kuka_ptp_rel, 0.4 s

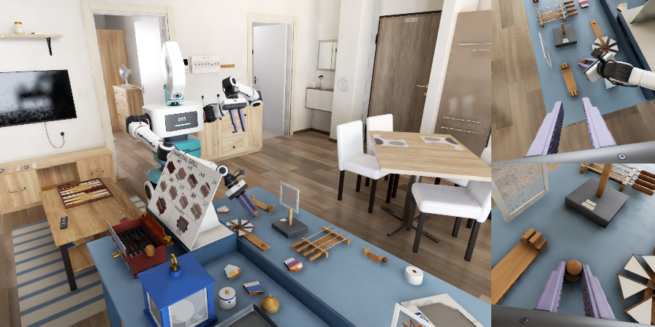R joints 73 -5 -97 40 -122 36 37, 708 77 20, 61 29 -74, 43 -90 0, 27. L joints 115 46 -77 111 -85 98 58, 471 174 381, 45 -7 -89, -15 -99 0, 34. Torso joints 389. Base. Camera 1775 -787 780, -75 57 -34, 61 79 -1

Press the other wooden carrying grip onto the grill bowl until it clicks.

R: PTP_REL {A1 5.95, A2 4.43, A3 1.23, A4 12.17, A5 -1.06, A6 7.57, A7 5.61}
R: GRIP(0.4)
